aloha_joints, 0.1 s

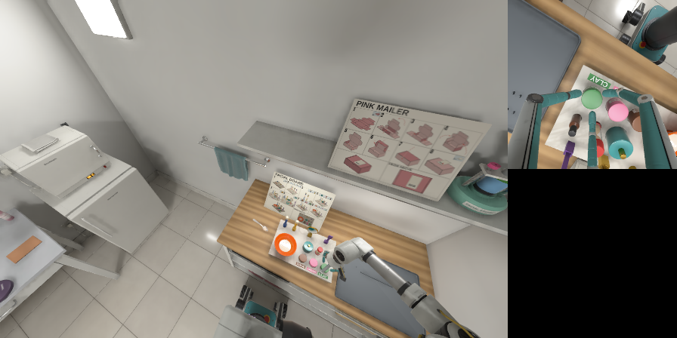R joints 74 65 -97 108 -104 71 141, 415 -277 59, 0 0 -100, 9 100 0, 48, tips 0 -31 199, 26 15 199, -27 15 199. Torso joints 441. Base. Camera 54 19 1165, 62 25 -74, 36 -93 -1
[1.295, 1.134, -1.700, 1.885, -1.816, 1.245, 2.461, 0.28, 0.000, -0.031, 0.199, 0.026, 0.015, 0.199, -0.027, 0.015, 0.199, 0.441, 0.000, 0.000, 0.000]

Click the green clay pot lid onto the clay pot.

[1.303, 1.139, -1.694, 1.894, -1.809, 1.258, 2.462, 0.17, 0.000, -0.021, 0.199, 0.017, 0.010, 0.199, -0.017, 0.010, 0.199, 0.441, 0.000, 0.000, 0.000]
